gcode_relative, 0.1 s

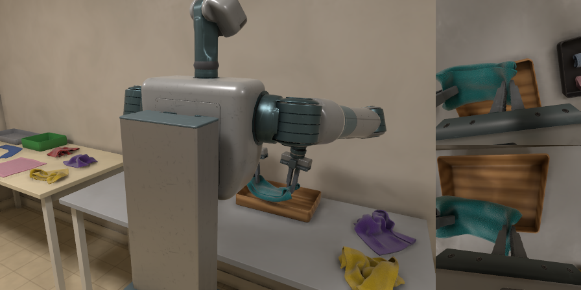R 663 -94 932, 1 12 -99, -12 -99 -12, 11. L 686 84 932, -2 -12 -99, 13 98 -12, 10. Base. Camera -666 -417 1532, 85 45 -28, 47 -88 1

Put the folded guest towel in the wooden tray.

T1 G91 G1 X13.2 Y-0.3 Z-1.9 A-0.1 B0.0 C0.7 S6.3
T2 G91 G1 X9.8 Y-0.2 Z-2.2 A0.1 B0.0 C0.8 S6.3
